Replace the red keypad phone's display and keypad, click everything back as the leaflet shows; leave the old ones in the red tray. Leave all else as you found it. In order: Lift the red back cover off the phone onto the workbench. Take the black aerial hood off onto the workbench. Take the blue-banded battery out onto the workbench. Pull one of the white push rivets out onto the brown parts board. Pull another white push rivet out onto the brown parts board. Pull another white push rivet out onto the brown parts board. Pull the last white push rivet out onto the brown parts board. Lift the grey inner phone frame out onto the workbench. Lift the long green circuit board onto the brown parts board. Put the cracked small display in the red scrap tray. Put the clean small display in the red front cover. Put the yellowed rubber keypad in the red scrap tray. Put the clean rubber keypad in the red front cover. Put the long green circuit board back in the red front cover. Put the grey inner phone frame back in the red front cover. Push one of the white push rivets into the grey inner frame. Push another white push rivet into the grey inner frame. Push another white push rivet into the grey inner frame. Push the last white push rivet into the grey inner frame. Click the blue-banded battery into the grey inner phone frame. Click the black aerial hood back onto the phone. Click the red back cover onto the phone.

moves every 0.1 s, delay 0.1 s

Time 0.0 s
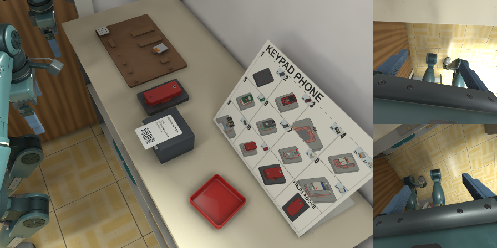C554 R412655377499600497531498405110e410636309 L401678464497600500529501404110e349655512

hold
B501499500
B504496499
B507492498
B511487498
B515483497
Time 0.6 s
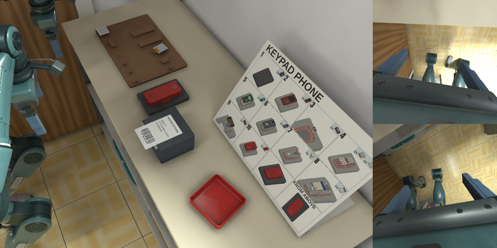C554 R415654374499600497530497405110e414636306 L405678462497600499529500404110e353655510

B519479496
B522476495
B524472495
B526470495
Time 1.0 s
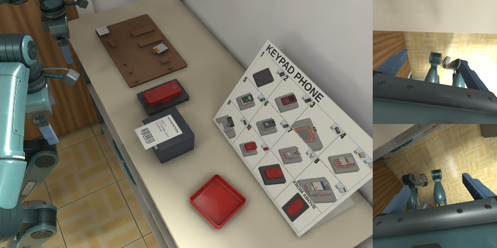C554 R425654367499600497529497404110e424636298 L416678455497600500527500404110e367655503

B529467494
B531465494
B532464493
B533463493
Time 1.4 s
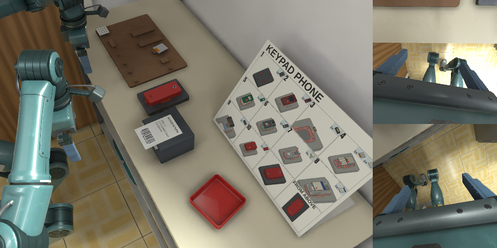C554 R441655355499600497528498404110e439636286 L434678443497600500526501403110e385655491

B534462493
B534461493
B534461493
B533462493
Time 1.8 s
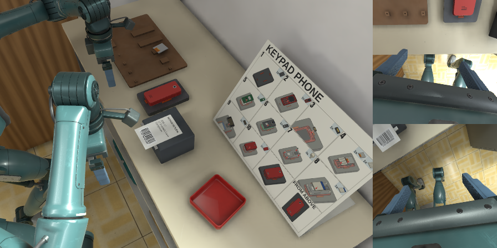C554 R461654339499600497525498403110e456636272 L456678427497600500523501403110e407655478

B532464493
B531465493
B529467494
B527469495
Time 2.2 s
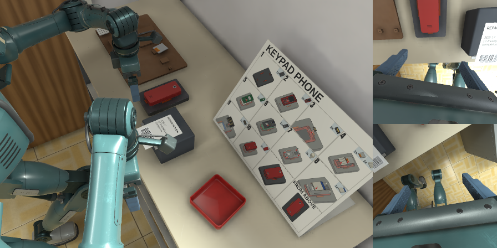C554 R478655326499600497523498403110e471636258 L474678414497600500522501402110e426655466

B524472495
B522476495
B519479496
B515483497
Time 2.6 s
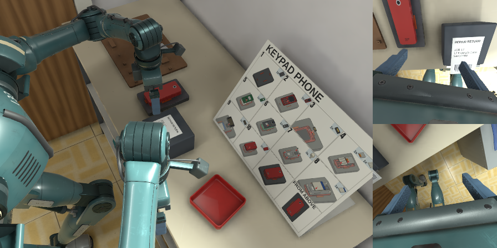C554 R489655316499600497522498402110e482636249 L487678404497600500520501402110e439655457

B511487498
B508491498
B505495499
hold
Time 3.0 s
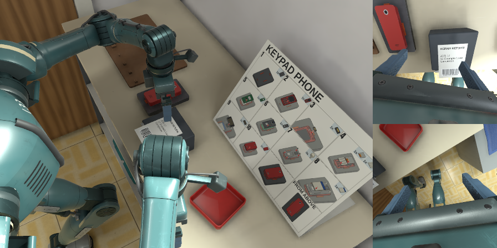C554 R494655312499600497522498402110e486636245 L491678400497600500520501402110e444655453

hold
hold
hold
hold
L498500510500499500500e492494508
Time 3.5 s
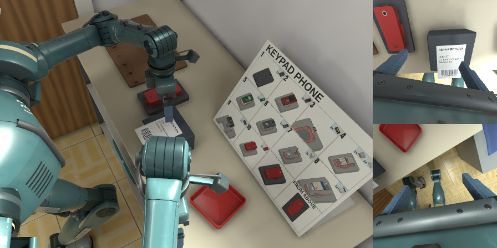C554 R494655312499600497522498402110e486636245 L492678400497600500520501402110e444655453

L497500521500498500500e483487516
L496499532500494500500e474481522
L495500538500491500462e467476525
L494504542500489500500e466479522
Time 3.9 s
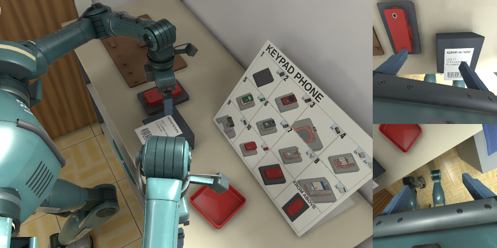C554 R494654312499600497522498402110e486636245 L490678410497600500526501403110e434648461

L495508543500489500500e467489518
L495512537500490500500e474498512
L496517530500492500500e478503509
L498522521500493500500
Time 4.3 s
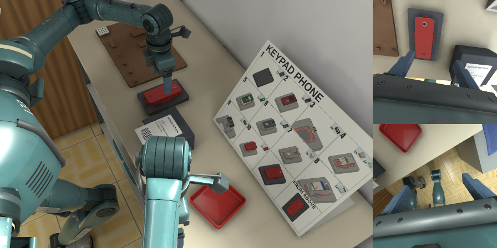C554 R494655312499600497522498402110e486636245 L488683429497600499541500409072e422646468

L499525515500493500500
L499523508
L499518504
L500510501
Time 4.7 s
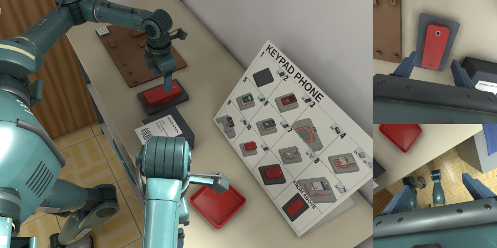C554 R494655312499600497522498402110e486636245 L488692433497600498547500412072e418648469

L500503500
hold
hold
L500503500500499500490
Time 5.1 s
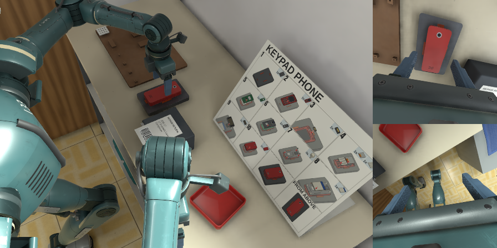C554 R494655312499600497522498402110e486636245 L487694433497600499547500412072e418649469

L500506500
L499509500501500500500
L499510500
L499511500
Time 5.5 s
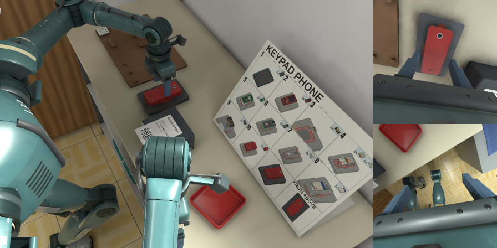C554 R494655312499600497522498402110e486636245 L487697433497600499547501412062e418650469

L500512500
L500512500
L501510499
L501506500
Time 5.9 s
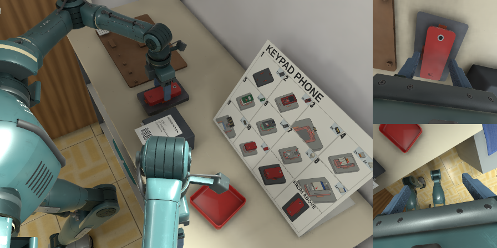C554 R494655312499600497522498402110e486636245 L487702433497600500547501412062e418651469

L500503500
hold
L500501500
L500501500500500500474
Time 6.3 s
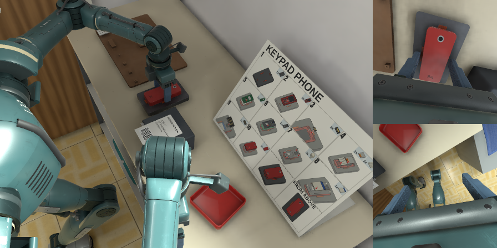C554 R494655312499600497522498402110e486636245 L487703433497600499547501412062e418651469

L500500500
hold
hold
hold
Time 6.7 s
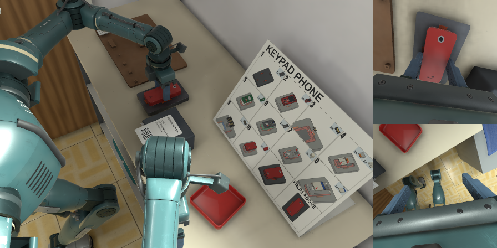C554 R494655312499600497522498402110e486636245 L487703434497600500547501412049e418652469

L500498499
L500497499
L500494499
L500492500
L501492500
L501490500
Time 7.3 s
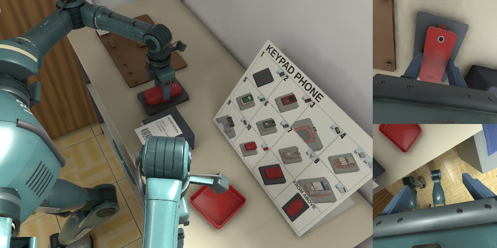C554 R494654312499600497522498402110e486636245 L487700433497600499547501412049e418651469

L500491500
L500493500
L500496500
L500498500
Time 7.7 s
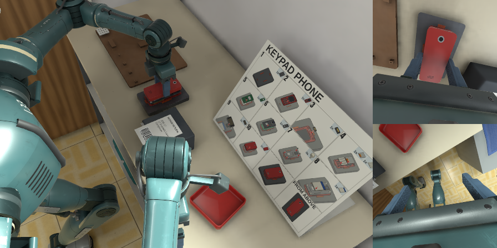C554 R494655312499600497522498402110e486636245 L487697433497600499547501412049e418650469

hold
hold
L505496503
L513492507
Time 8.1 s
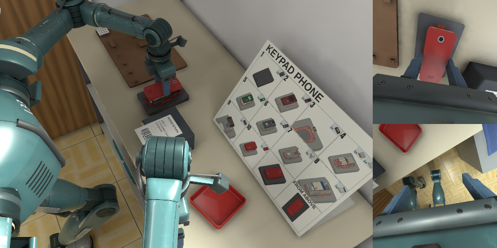C554 R494655312499600497522498402110e486636245 L488696434497600499547501412049e419650468

L525494514
L535498520
L542501523e528498488
L544502524e529497486
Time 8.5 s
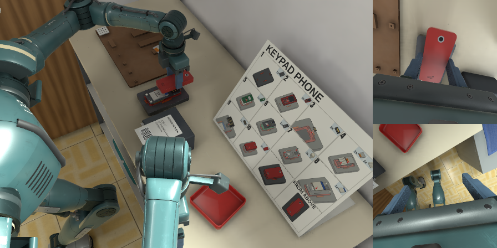C554 R494655312499600497522497402110e486636245 L504695443496600499547501412049e428649465

L542506522e529499484
L536513519
L526520515
L516525510
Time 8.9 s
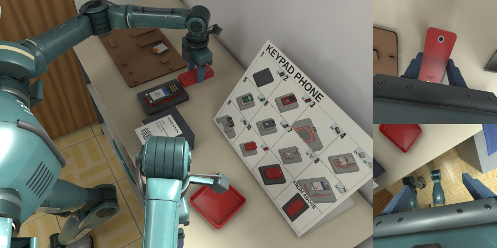C554 R494654312499600497522498402110e486636245 L518701450496600499547501412049e439650458

L508523505
L503518502
L500510501
hold
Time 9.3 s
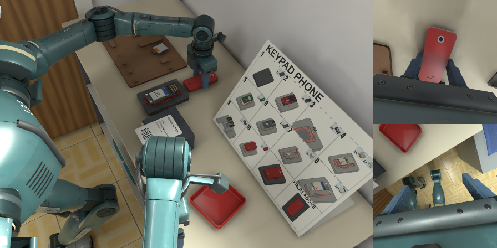C554 R494655312499600497522498402110e486636245 L519707451497600499547501412049e440653457

hold
hold
L500500500499499500515
L500500500499499500509
L500501500500500500500
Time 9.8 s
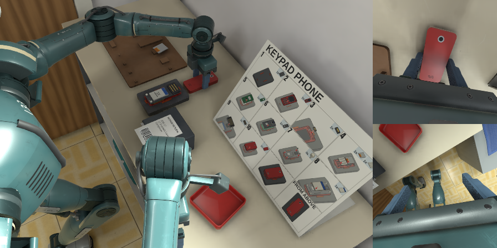C554 R494655312499600497522498402110e486636245 L519707451497600499548500412059e440653457

hold
L499494500
L499483500
L495475498
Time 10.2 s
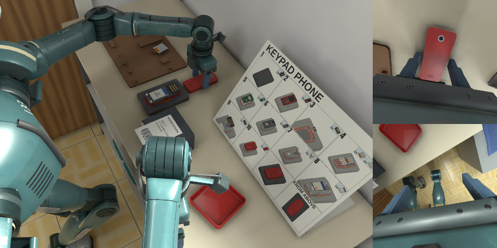C554 R494655312499600497522498402110e486636245 L518703451497600499547501412058e440652457

L489473493
L478478488500500500496
L466485483e474494517
L460494479e471496517
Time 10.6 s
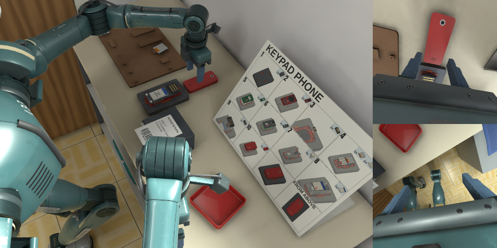C554 R494655312499600497522498402110e486636245 L510695446497600499547501412054e433649462

L461499478
L469505482499501501500
L480511490
L490511495
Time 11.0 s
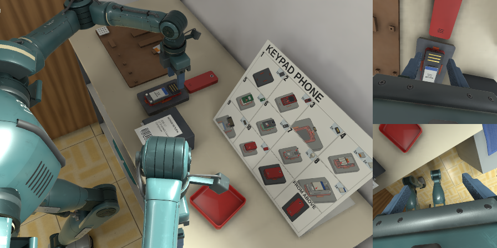C554 R494655312499600497522498402110e486636245 L497697439497600499547501412054e424650467

L497506498
hold
hold
hold
L500504500
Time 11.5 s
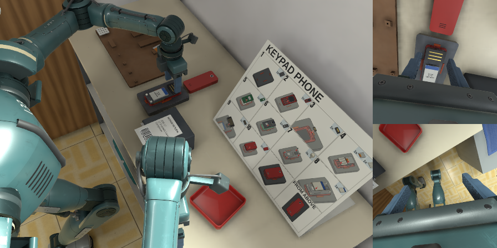C554 R494655312499600497522498402110e486636245 L496698438497600499547500412054e423650467

L501507500
L501509500
L501507500
L500505500
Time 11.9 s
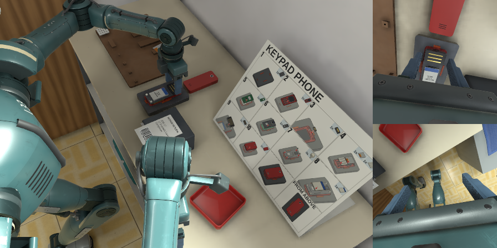C554 R494655312499600497522498402110e486636245 L496701438497600499547500412054e423651467

L500503500
L500502500
hold
hold
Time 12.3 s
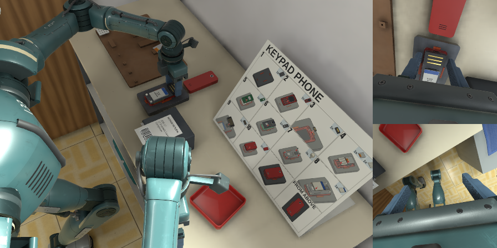C554 R494655312499600497522498402110e486636245 L496702438497600499547501412054e423652466

L500500500500500500477
hold
hold
hold
